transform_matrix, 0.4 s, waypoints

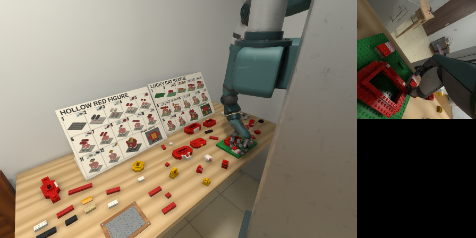R 273 236 28, -28 13 -95, -34 -94 -3, 26, tips 15 19 125, 15 76 126, 6 43 74. Base. Camera -405 129 533, 75 47 -47, 52 -85 -3
matrix: 0.898 -0.340 -0.278 0.273 -0.317 -0.940 0.128 0.236 -0.305 -0.027 -0.952 0.028; gripper: 0.026; thumb: 0.015 0.019 0.125; index: 0.015 0.076 0.126; middle: 0.006 0.043 0.074
base: 0.000 0.000 0.000

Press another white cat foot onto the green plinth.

matrix: 0.902 -0.340 -0.266 0.274 -0.316 -0.940 0.130 0.237 -0.294 -0.034 -0.955 0.049; thumb: 0.015 0.018 0.125; index: 0.015 0.075 0.126
